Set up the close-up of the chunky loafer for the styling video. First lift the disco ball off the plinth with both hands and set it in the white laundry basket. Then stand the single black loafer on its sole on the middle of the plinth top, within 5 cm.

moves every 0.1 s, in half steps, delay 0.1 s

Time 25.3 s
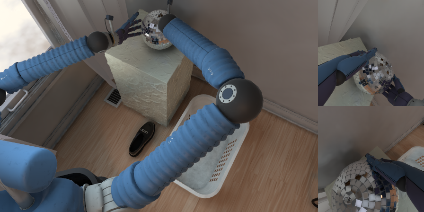C566 R495739457445558560576564507032t576602597i534644627m505654635r478645628e546646316 L480725442599511512516443419049t578399598i536342614m505328618r474340615e323721360

R491496498t499499502 L512488491m503515514r503498497
R493484497t500498502 L512476491m503515514r503497495e510484500
R497468495t501498502i500498501 L511458487m503516515r504496493e508458498
R501444485 L513436478503510493500r504495492e510460498
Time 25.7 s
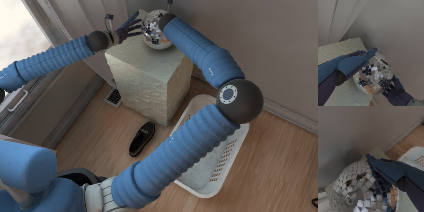C566 R495737457445559559576565507031t574603598i534644627m505654635r478645628e546646316 L480723442599511512516443420049t578399598i536342614m505328617r474339614e323719360

R506434472498500499500t502497502 L521430466501510494500m504517517r502499496e514474499
R517428451496502499500t503496502 L533422449499512494500m504518517r499503504e519444493
R527430432494504499500t504496502 L541422431497512495500m505519518r498505507e522430491
R536438416493504497500 L548430415495512495500r498504506e521456493
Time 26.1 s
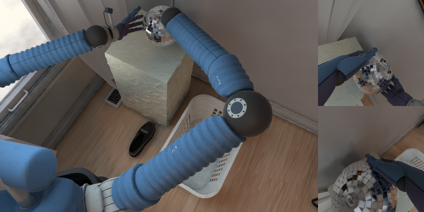C566 R499724450446559560576565504031t575602598i534643627m505654635r478645628e549644306 L483709435599510509514441420049t578399598i536342614m504327617r477337611e324705358

R538464407489504498500i499500500 L550456408493514496500m505520519e527484500
R537486405487504499500t503497502 L552476408490516494500m506520518r499502503e528502504
R537496403487504499500 L552484406490516494500m506520518e526506504
R536510399487504499500i499500501 L551498404491516496500m506521518e526516506
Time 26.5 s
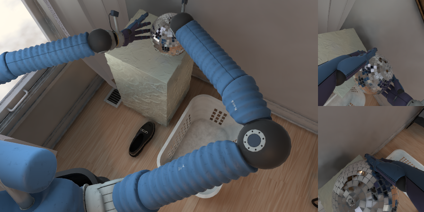C566 R509717430449563558576565496033t578600599i534643627m505654634r478645628e555643287 L492702417599511505510435424048t578399598i536342614m504329619r476339615e327694356

R534524400486504501500t503496502m501500500 L551512404491514496500m506521518e529522508
R533532404486504501500t501498501 L550522406491514496500e531526509
R530544407486504501500 L548530409491516496500e527534510
R526556412486504503500 L546542415489516496500e529540512
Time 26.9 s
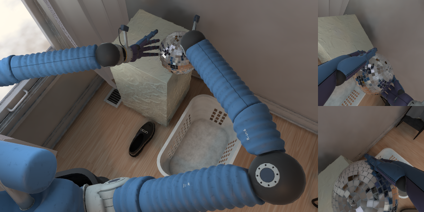C566 R518723409451567555575565487033t578601599i534645626m506654634r478645628e559644269 L501706398599513499509430429048t578399598i536342614m506330620r476340616e331692356

R526558416486504503500i499498502 L542544418489514496500m504521517r500501501e531540511
R522566419486502503500t502497501i499497502 L543552418491514496500e529544512
R519572422486502503500 L539560423491514496500e534550513
R518576426488502503500 L538564427491514498500m504521518r500501501e534556513
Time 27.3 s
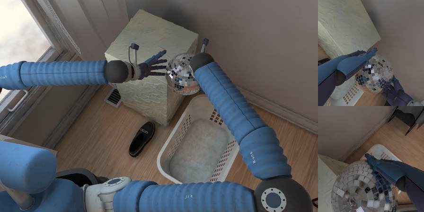C566 R525737392450570551571567479032t577601598i534643628m506654634r478645628e561646256 L508719383599515494508424435048t578399598i536342614m506330620r476340616e336695357

R516578428489502505500 L535566430491512498500e536570514
R513586433489502505500i499499500 L535572432491512498500e534582515
R512590438489502505500 L532576437491512498500m503521518e536578512
R511590440489502505500t502496502 L531576441491512498500m503521519e533568509
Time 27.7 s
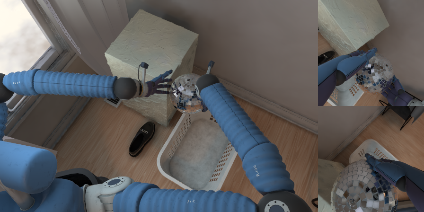C566 R530755377449571548568568472032t577601598i534643627m506654634r478645628e562648248 L513735370598519489509420440048t578399598i536342614m507330620r476340616e341704359

R509592442491500506500 L531580441491510498500e533582509
R506594445491500506500 L528582446491510498500m503522519e535614508
R504598448491500506500t501498502i499500501 L527586448493508497500r500501500e532650505
R503598452491500506500t502497503i499500501 L527586450493508497500e532664497
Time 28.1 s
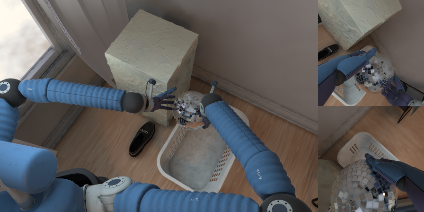C566 R533775365446571545564569466033t578600598i534643627m506654634r478645628e564652247 L518754360596523485512417445048t578399598i536342614m506330620r475341616e347718360

R502600454493500506500t501498502 L527586450493508497500r500500499e532666486
R502602456493500506500t501498502 L526588451495508497500r500499500e532658478
R501604459493498506500 L524590453495508497500m503522519r500499500e530654468
R499604461495498505500t501498502i500498501 L523592458495508497500m503523519e529658458
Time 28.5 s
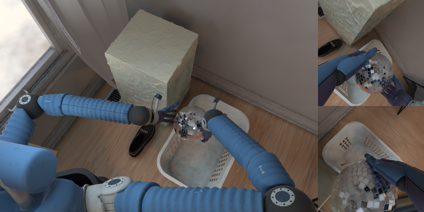C566 R536796356443570543560571462034t578600598i533645626m506654634r478645628e568657252 L521775351595528483515416448048t578399598i536342614m506330620r475340615e353747359

R498600466495498505500 L523588460495506497500e530664446
R497590470495498505500i500498501 L522578462495506497500e526644447
R495574477497498505500 L519564469e521618450
R494554483t500498502i500498502 L515546476499506494500e516594455
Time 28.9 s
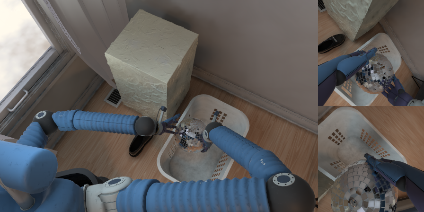C566 R537817349440569541556573460033t578600598i533644626m506654634r478645628e573665260 L524794345593532481519415450048t578399598i536342614m505330620r475340616e359775350

R491536488498498500500t500499502 L514530480m504523519
R490518494 L511510487m505523518
Ri500497502 L510498491
L511494493498504490500
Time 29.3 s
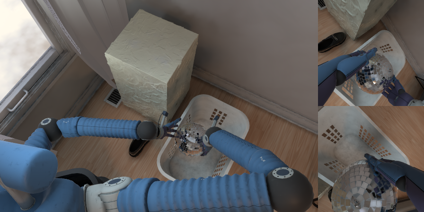C566 R538823347440569541556573460032t578601599i534643627m506654634r478645628e575669265 L524801343592533481520416450047t578399598i536342614m506331621r475340616e361786345

Rt501497502 Lm504521518
hold
R490504500500498502500 L510496489
R490522494t501497501 L511514485
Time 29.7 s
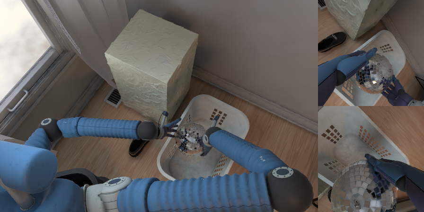C566 R538824346440569541555573460032t577601599i535643627m506654634r478645628e575669265 L525801343593533481520416450048t578399598i536342614m507330620r475340616e361786345

R491544488499498504500 L512536481498506492500m502522519e509566461
R492570481499498504500t502497501i498499501 L514562474497506495500e515596439
R495588477499498504500 L517578469497504497500e519610424
R494594475499498506500t502498501 L519586467499504496500m502523519e520616411
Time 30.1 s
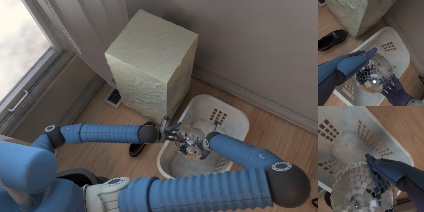C566 R538835343438567540554574459032t576602598i535643627m506654634r478645628e578675269 L525812340592535481522416451048t578399598i536342614m506330621r475340615e362795339

R494594475 L518588465499504494500e517600416
R493594477501498504500 L517588467499504494500e517592414
R493594479501498504500 L517588467499504496500e516580418
R495596479501498504500t502497502 L519590467e518580410
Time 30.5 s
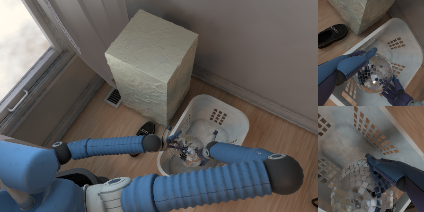C566 R539855338435565541551576460031t576602597i534644627m506654634r478645628e582689278 L527832334590538481525417451047t578399598i536342614m506331621r475340615e366814324

R495596479501498504500i498498502 L519588469501504494500e515568416
R495596481503498503500 L519590469501504494500m503521517e515558425
R498596482t503497502 L521590468501504494500e512540444
R500596482502498501500 L524590470500504492500e508524463
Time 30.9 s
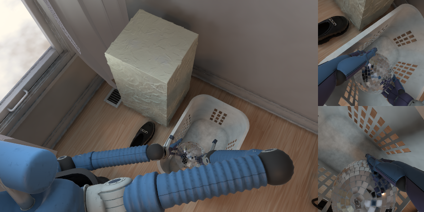C566 R541876333433562541549578461032t576602598i533645626m506654634r478645628e585705287 L529852329589541482527418449047t578399598i536342614m506331621r475340615e369827309

R498590482502500501500t503496503i499497502 L522584470502504491500e507508486
R497576486504500501500t503496503 L521570475m503521517e508506490
R496556491i499496502e499568515 L520552479500506492500e508500498
R495534495e501550504 L517530484e508498498
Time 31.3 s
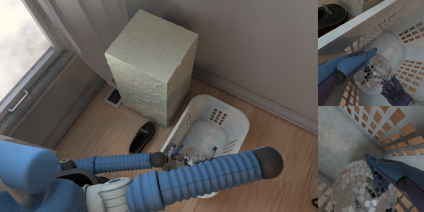C566 R543894329433560543547580462033t578600599i533644627m506654634r478645628e585722293 L532870325589542483528419448047t578399598i536342614m506331621r475340615e370830305

R492520500t502497502i499497502e500536500 L513514487500506490500m503520517e505500495
R489514498502498500500e500532502 L512510489e504504489
R488512501t502497501e499530502 L512510489e506506488
R488510503e499526502 L512504489e506506490
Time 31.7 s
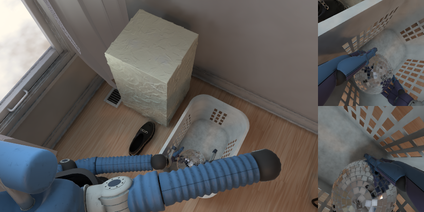C566 R544899328433560543548580463034t580599599i533643626m506654634r478645628e586728292 L532875324589542482527420447047t578399598i536342614m506331621r475340615e370830305

Re499522504 L512500491e504504493
Rt500499501i500498502 L510498491m500519517e504504493
Rt498500501i500499501 L510496491498504490500m498519517e503502493
Lm497519517e503504493
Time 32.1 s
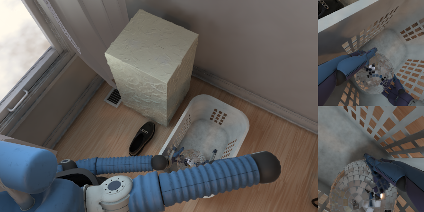C566 R544900328433560543548580463034t580599599i533642628m506654634r478645628e586729291 L533876324589542483528421446047t578399598i536342614m509331621r475340615e371830304

Rt498500501i501499501
Ri501500500e499518502 Li500499499m497517515r500499499
R486500501t499500501i501506496m500506496r499505496 L507496494i500495494m496511510r500495494
R490500500t499500501i502511491m500511492r498510492 L505496495i501494492m496506507r500493492
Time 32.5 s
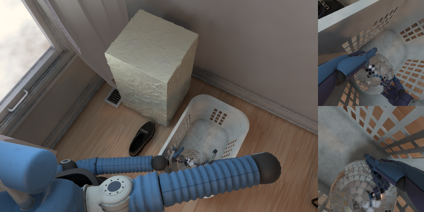C566 R544900328433561543548579463033t578600598i534643628m506654634r478645628e586730290 L533876323589543483528421445048t578399598i536342613m508331622r475340615e371830304

R493500497500498500500t499500501i502514487m500514488r498513488 L501496496m496505505
R495498495m500509491r499509491e494508526 L499496496m496503504e495508495
R495498495e493506530 L497496497m495502502e494504499
R492498494t499501500i500501499e492508529 L499494496m497499499e496502501
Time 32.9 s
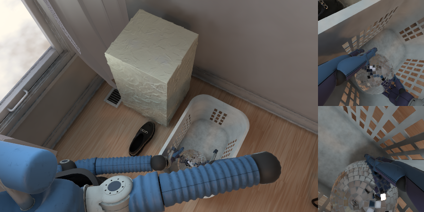C566 R546900328434561543549579463048t578600599i536658614m506669622r476659616e586729292 L532876323590541482525420446049t578399598i537336606m506333624r475333607e370830304

R494498493e494508526 L498492499m497497496e496504499
R500494490e495504522 L495488497m498496494e496508493
R505488486e495498515 L493482497m499494491e495512487
R507480488e496492511 L493468497m501491489e496508491
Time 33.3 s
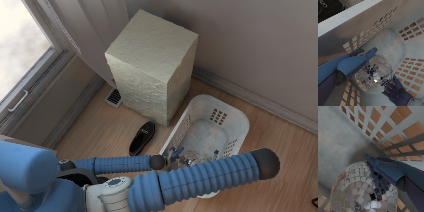C566 R547900326434561543549579463047t577601599i536658614m506669621r476659615e585728294 L531874323590539481524419446050t578399598i537336606m503332623r475333607e368831303

R504472491t500500499 L495448495m502491489e499498502
R501458496500498498500 L499428494e504494507
R502444501496496491500t501500500 L503414493e510498500
R507438511494494483500t501500500 L503402495m501498497e515492505
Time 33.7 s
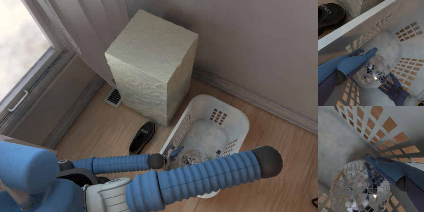C566 R549893326434562542550578463047t577601598i536658614m506669621r476659615e585722294 L531863322590539481523419447054t578399598i537336606m505324614r475333607e367831304

R509440521493492481500 L503392493e519486510
R513448528494492483500 L500386498502502500500e520488508
R512462526493494487500 L494388508502504500500e514484517
R515472519496496491500 L482400521508512498500e497472538
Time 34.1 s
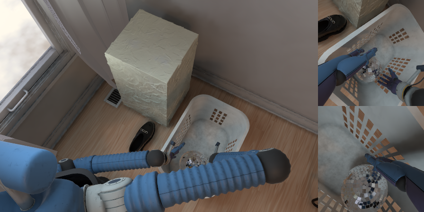C566 R552883331441572535562569462047t578601598i536658614m506669621r476659615e585711289 L531840322590539480523419446053t578399598i537336606m506325615r475333607e370829305

R521486501 L474422531515522494500e473464553
R532494486502498500500 L471448534519530493500e460464557
R542496476502494500500 L470462532521532493500e457466553
R549496472500490500500 L472470529523532493500e458466549
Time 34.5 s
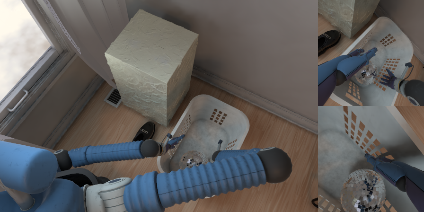C566 R558881330442574533564567463046t578601598i536658614m506666624r476659615e585707288 L526826328587539470510425434053t578399598i537336606m506325615r475333607e366822316

R557496470500486498500m500506494 L472478531523532493500
R559496470500484498500m500507492r500503497 L472482531521532495500
R557496470500484498500m500508491 L470484530521532495500
R551496474500486498500m500509491r500503497 L468486530521530493500
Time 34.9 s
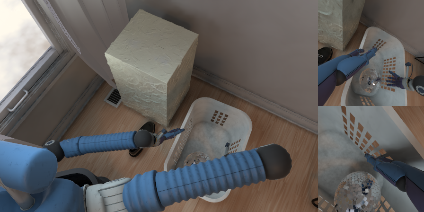C566 R570881324438574527568567471045t578601598i536657615m506665626r476659616e584705289 L518821334579542455488439422053t578399598i537336606m506325615r475333607e354813328

R540496478500490498500m500510490 L468490532521530493500e460460538
R525496494m499509490 L467494534521532495500
R507496521m499509490r500501500 L465498535521532495500
R496498544499494496500m500508490r500499501 L463504533521532493500
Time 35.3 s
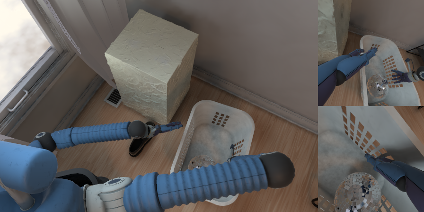C566 R574881322437574524569568474047t578601598i536658614m505669622r476661614e585706284 L512821340570546446469451418053t578399598i537336606m506325615r475333607e347806334

R492500561499484494500m501506491 L464506531521532493500
R496502569500474492500m501502496e495526542 L464508531521530495500
R503504567502468489500m500496505 L463512533521530495500
R514506560502466489500m500495507 L462516531521532493500
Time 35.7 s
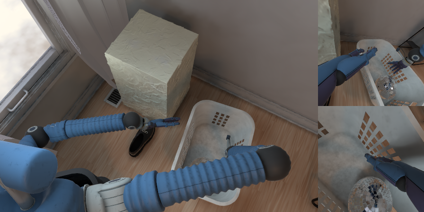C566 R574882336438577513576564486050t578601598i536658614m506675614r476660615e585709292 L503824348557554438446468423053t578399598i537336606m506325615r475333607e338797341

R522508559502466489500m500495506 L462520530521532493500
R529506555502466489500m500497503 L461522528523532495500
R531504552500464490500 L464524529523532495500
R531502552500464490500 L464526529521532495500e496504499
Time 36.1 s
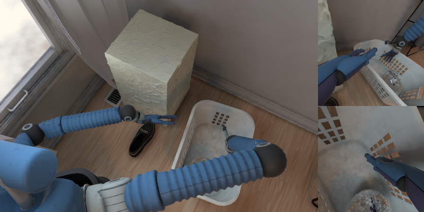C566 R580885348442581497581558507047t578601598i536658614m506669621r476660615e585715294 L494830354544562435427482434053t578399598i537336606m506325615r475333607e334795342

R533500552502466489500 L463530525521532493500e497510495
R533498552502466489500 L463532525523532493500
R535494553502464489500 L463534525523530495500
R537494553502470491500r499503497 L464536523521530495500
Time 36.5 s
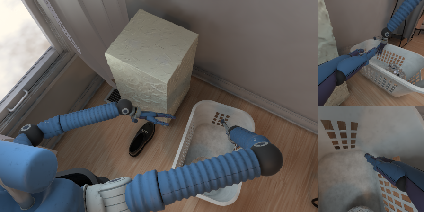C566 R587885357449585485581553526047t578601598i536658614m506669621r477657618e585719296 L486837359534569436414494449053t578399598i537336606m506325615r475333607e332796341

R537496553501482494500r498504496 L466538520521532495500
R536496549501492496500r498505495 L468538520521532495500
R531496538r497506493 L468538520523532495500
R532494533m500502498r498508491 L467540516523532495500
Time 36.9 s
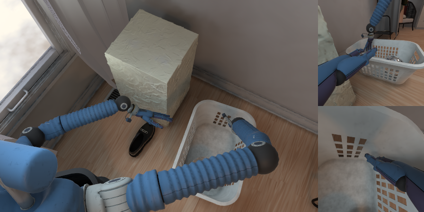C566 R595886368454586479578551536046t578601598i536658614m506667623r476654621e584727299 L478848365521579443404506473053t578399598i537336606m506325615r475333607e333801338

R535494537m500503497r498510490 L469538516521532495500e513506495
R537494543r498511489 L471538515521532495500e516504498
R542494548r498510489 L470538513521532495500e516506496
R542494550 L472540511521532495500e515508494
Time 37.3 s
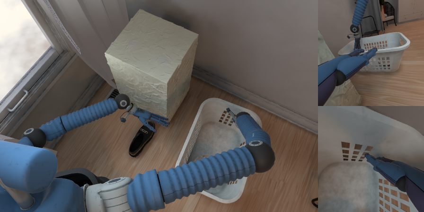C566 R601885376454586479579550536046t578601598i535656616m505669622r475661614e583731300 L472856368513586451401512495053t578399598i537336606m506325615r475333607e335801338

R543494554i501502498r499504494 L474538512523532495500e518504496
R543494554i502503497m502503497 L478538509523532495500e518504496
R543494554i502504496r500502497 L477538507521530495500e518504496
R543494552i503504495m503504496r501498502 L479540505521530495500e516506496
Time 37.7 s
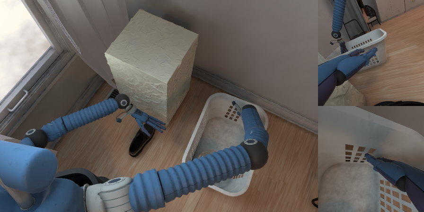C566 R610885387454586479579551535045t578601598i535656617m505668623r475663612e582740305 L466866371507593464403515521053t578399598i537336606m506325615r475333607e336802337

R541494554i502504494m503504496r501498503 L477542507521532495500e516506496
R541496554i502505494 L477548507519530493500e517510494
R541496554i502507491m502505495r500501499 L477556507516522496500e518514490
R540494550i502507490 L482556504512514497500e520516487
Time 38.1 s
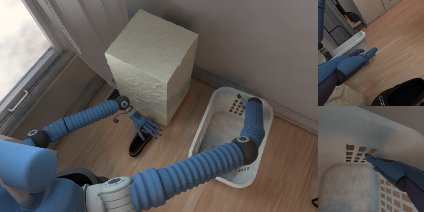C566 R620885400454586479579551535047t578601598i535657616m506669622r476660616e576755313 L460878374504597478412514545053t578399598i537336606m506325615r475333607e338804336

R537494543i502504493m502504495 L488548503
R529494534i502504493 L494530501
R520494526i502505491 L498512500
R512494518i503508487
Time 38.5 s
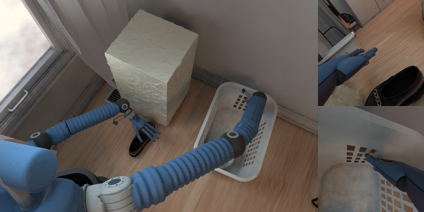C566 R626885406454586479579551535045t578601598i535656617m506668623r476660616e570764320 L459886375504598480413513548053t578399598i537336606m506325615r475333607e340807334

Ri503508486m502505494
hold
Ri503504494m502504496
Ri503503497 L500496498
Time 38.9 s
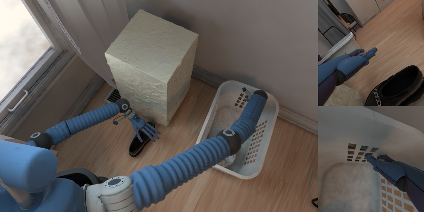C566 R627886408454586479579551535049t578601598i536660608m507672618r476660616e567767324 L459886375504598480413513547053t578399598i537336606m506325615r475333607e340807334

Ri502503498m501501499
Ri502502500
Ri501500502m500499500
R498492499i501500501m498497503
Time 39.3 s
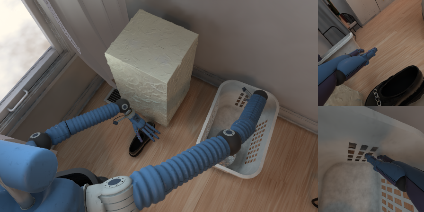C566 R628886408454586479579550536051t578601598i537661609m508673617r476660616e567767324 L459886375504598480413513547053t578399598i537336606m506325615r475333607e340807334

Ri501499501m498497503
Ri500498503 Li499500501
Ri498497504 Lt506515509i497507509m500501500r500501501
Lt504553531i492523523m500514513r503506508
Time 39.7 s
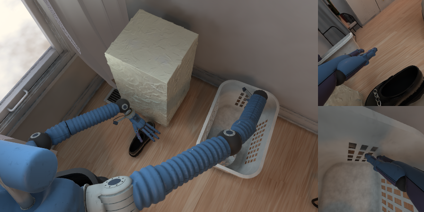C566 R628885409455587479579550536049t578601598i537660611m506670620r476660616e567767324 L459886375504598480413513547054t578400599i536336606m506325615r475333607e340807334

Ri499498502 Lt474593543i489538529m500542524r508527522
Lt439600531i490541524m500556521r512544527
Lt438573510i494530513m500541511r510544519
Lt466539495m500519502
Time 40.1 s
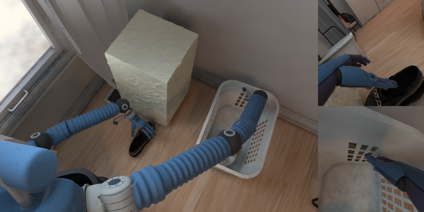C566 R628885408455587479579550536047t578601598i536657614m506670620r476660616e567767324 L459886375504598480413513547108t540502645i524380639m506377641r486370634e340807334

Lt485516495m500507500r502511501
hold
hold
hold
